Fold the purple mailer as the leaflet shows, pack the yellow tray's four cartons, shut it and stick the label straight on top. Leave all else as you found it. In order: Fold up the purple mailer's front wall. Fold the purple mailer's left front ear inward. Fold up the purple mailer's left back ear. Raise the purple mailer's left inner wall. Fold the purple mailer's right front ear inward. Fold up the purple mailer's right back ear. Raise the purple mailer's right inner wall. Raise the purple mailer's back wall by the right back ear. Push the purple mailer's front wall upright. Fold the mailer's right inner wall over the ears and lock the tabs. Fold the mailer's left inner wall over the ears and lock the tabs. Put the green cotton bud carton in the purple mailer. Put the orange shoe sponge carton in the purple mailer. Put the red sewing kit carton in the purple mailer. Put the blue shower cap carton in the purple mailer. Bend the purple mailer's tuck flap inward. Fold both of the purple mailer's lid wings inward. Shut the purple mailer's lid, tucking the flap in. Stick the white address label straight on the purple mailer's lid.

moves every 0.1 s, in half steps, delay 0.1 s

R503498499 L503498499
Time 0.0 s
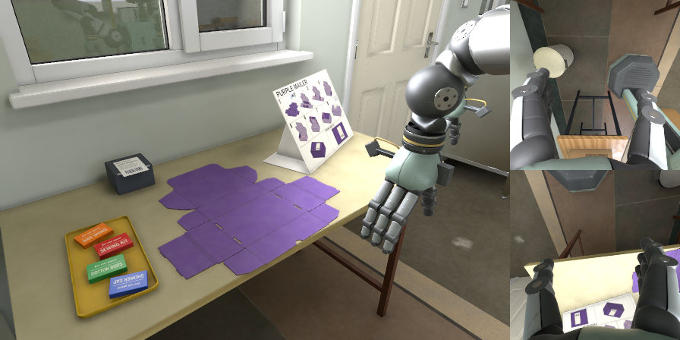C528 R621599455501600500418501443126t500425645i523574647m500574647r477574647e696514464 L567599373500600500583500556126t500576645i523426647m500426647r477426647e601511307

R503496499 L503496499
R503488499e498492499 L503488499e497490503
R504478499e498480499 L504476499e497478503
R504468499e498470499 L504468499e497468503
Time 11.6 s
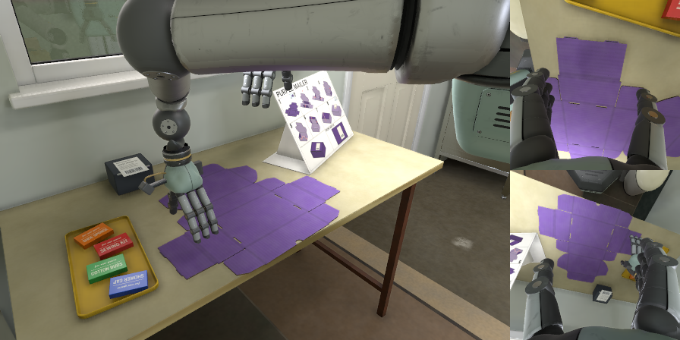C528 R512556430501600499454499411126t500425645i523574647m500574647r477574647e580462459 L461625411506600493433509574126t500576645i523426647m500426647r477426647e477518353

R528568544498466499500e509522533
R530568547499466502500
R529568549499464502500
R528568551497464501500
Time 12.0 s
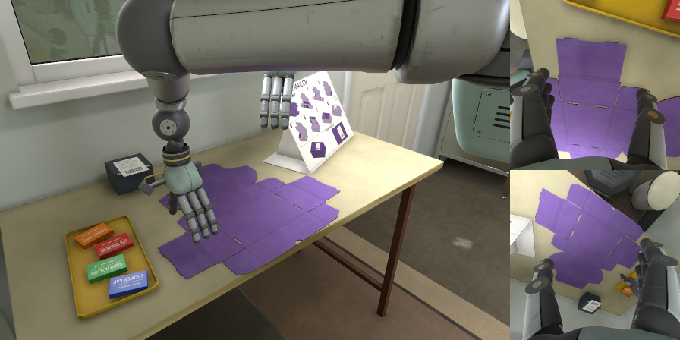C528 R517571440501600497479498402126t500425645i523574647m500574647r477574647e582468468 L461625410506600494433509574126t500576645i523426647m500426647r477426647e477518353

R527566548497466501500
R528568546498466499500
R528568546498466499500e503548533
R527568548497466501500e510566544
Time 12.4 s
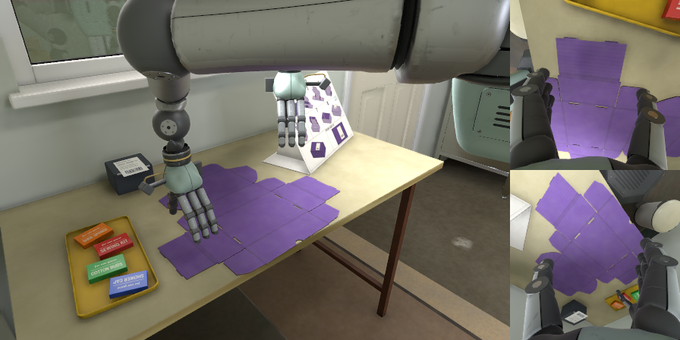C528 R523587451502600495506495400126t500425645i523574647m500574647r477574647e584474475 L461625411506600493433509574126t500576645i523426647m500426647r477426647e477518353

R527568548497466501500e513570545
R529568549500464500500e512568538
R527566548500464500500e512566532
R528568546497466501500e518568532
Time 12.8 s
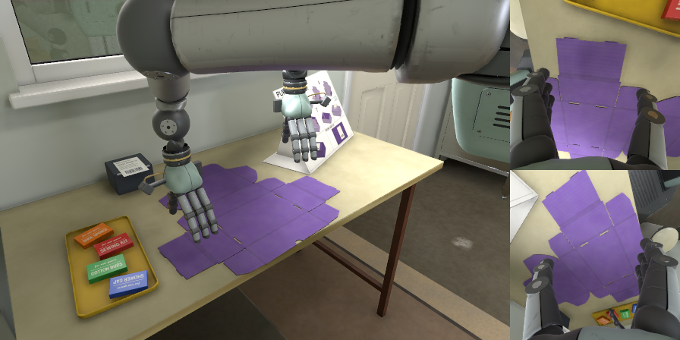C528 R528602462504600494532493405126t500425645i523574647m500574647r477574647e587488484 L461625411506600493433509574126t500576645i523426647m500426647r477426647e477517353

R528568546497466501500e514562524
R528566546500466500500e512564519
R527562544500466500500e515566518
R522548534497474501500e516556514
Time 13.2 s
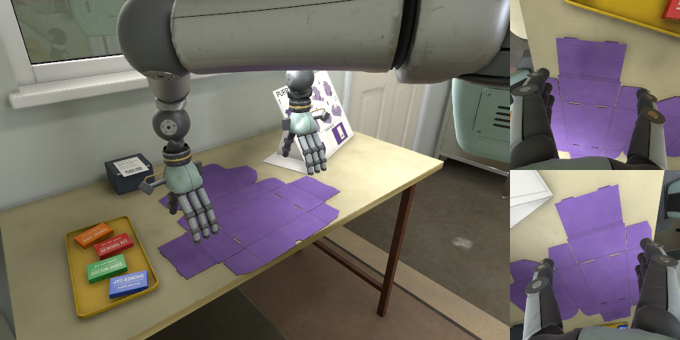C528 R533617472505600494555492417126t500425645i523574647m500574647r477574647e591502490 L461625411506600493433509574126t500576645i523426647m500426647r477426647e477518353

R515532523499484502500
R507514509502492501500
hold
R501496498500500500500
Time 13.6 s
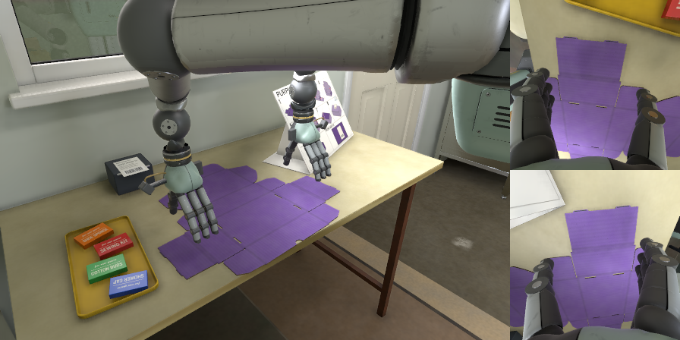C528 R536625478506600494566491426126t500425645i523574647m500574647r477574647e593510492 L461625411506600493433509574126t500576645i523426647m500426647r477426647e477518353

hold
hold
hold
hold
R503498497
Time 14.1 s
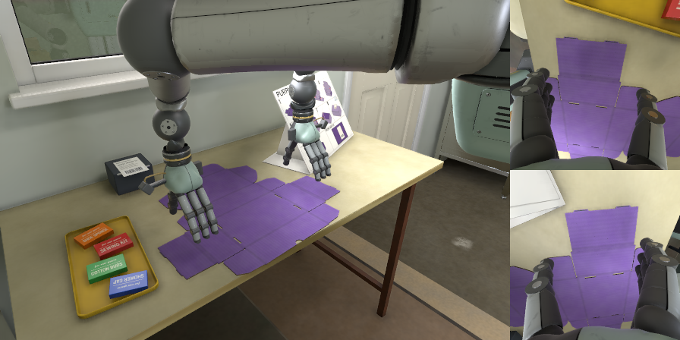C528 R536625478506600494566491426126t500425645i523574647m500574647r477574647e593510492 L461625411506600493433509574126t500576645i523426647m500426647r477426647e477518353

hold
hold
hold
R503514497 L504514499
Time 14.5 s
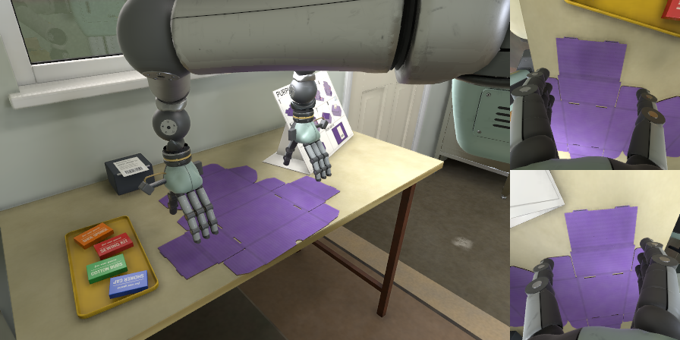C528 R536625478506600494566491426126t500425645i523574647m500574647r477574647e593509492 L461625411506600493433509574126t500576645i523426647m500426647r477426647e477518353

R505532493 L506534500
R504548489 L509552499
R505556487 L510558502
R505548487 L511552500
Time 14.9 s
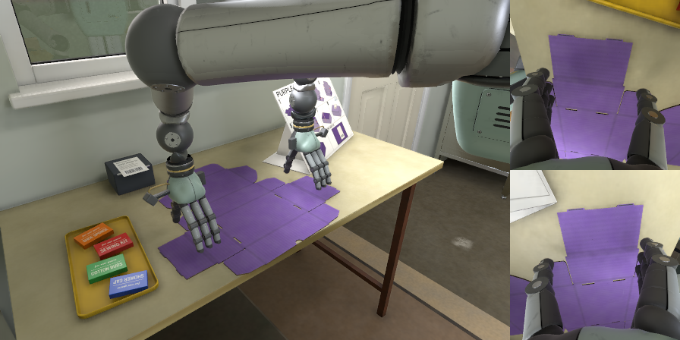C528 R537633476506600493566491426126t500425645i523574647m500574647r477574647e592514492 L462634411506600493433509574126t500576645i523426647m500426647r477426647e478522355

R504528484 L513534498
R509514480500502500500 L520516497502502501500
R517504476500504500500 L529506498500504500500
R530502477500506500500 L530506498498506499500
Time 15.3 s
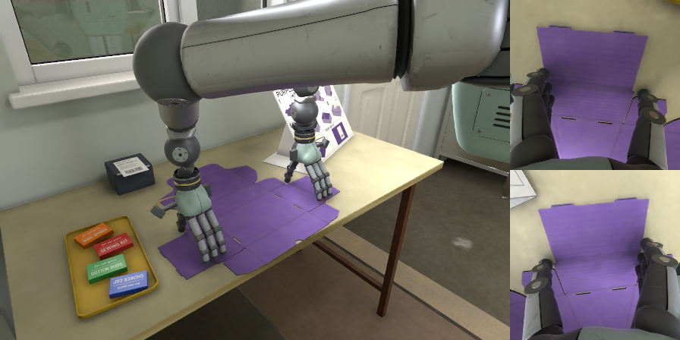C528 R538639472505600494566492425126t500422644i523574647m500574647r477574647e590519491 L465640411505600494434508574126t500578644i523426647m500426647r477426647e479527356

R537502480498506499500t500503501 L530504498498508499500t500497501
R534498483498506499500 L527502497t500495502
R528494487t500504502 L520496497497506497500t500495502
R515482495 L512486496t500494502i500501500m500501500r500501500
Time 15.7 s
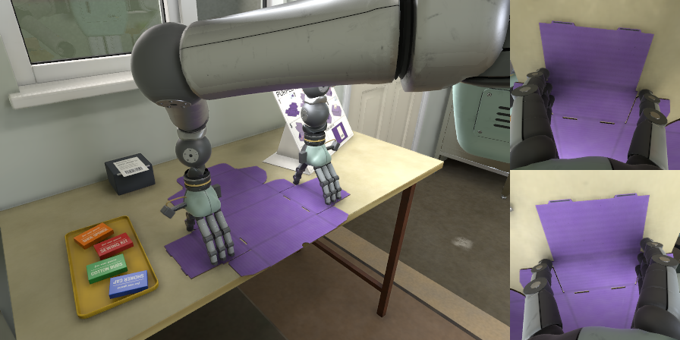C528 R544639469505600494563492422126t500423644i523574647m500574647r477574647e595519493 L470640411504600494436507577126t500579643i523426647m500426647r477426647e479527355

R497472501t500503502 L508474496500504500500t500494502i500502500m500502500r500502500
R470472495502502501500t500501500e477482487 L515470495505502504500t500497501i500501500m500501500r500501500
R445482488t500499500 L528472489509500505500t500492503i500504501m500504501r500504501e488480468
R423494483504500501500t500499499 L543482488512500509500t500499500i500501500m500501500r500501500e490486464
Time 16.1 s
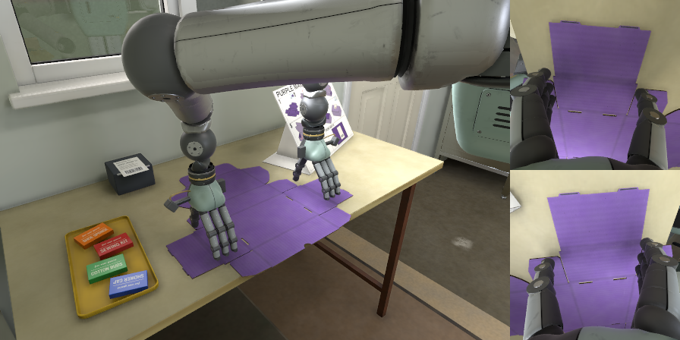C528 R541634468504600494562493422126t500426646i523574647m500574647r477574647e595516493 L473635411503600496438505578126t500573645i523428647m500428647r477428647e477524352

R408502477505500504500 L554490486515500512500t500496500i500504500m500504500r500504500e490496458
R406506476505500504500 L561494484517500512500t500498499i500504500m500504500r500504500e492504459
R406504476505500504500 L561494486519500513500t500496499i500505500m500505500r500505500e494504464
R408504477505500504500 L562494487517500512500
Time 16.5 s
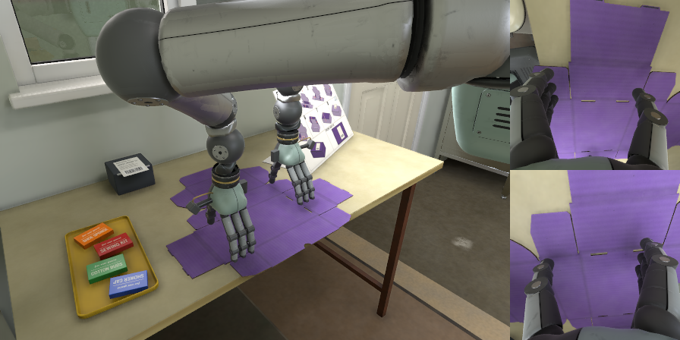C528 R521635463503600497562496422126t500425645i523574647m500574647r477574647e580518483 L485633408493600507438490578118t500569646i523433647m500433647r477433647e475522342

R415506477505500504500 L563494485517500512500t500496499i500505499m500505499r500505499
R436502483 L561494486517502512500
R459500489501500503500 L561496486517502512500t500496500i500504500m500504500r500504500
R481500495 L564494489517500512500t500494500i500505500m500505500r500505500
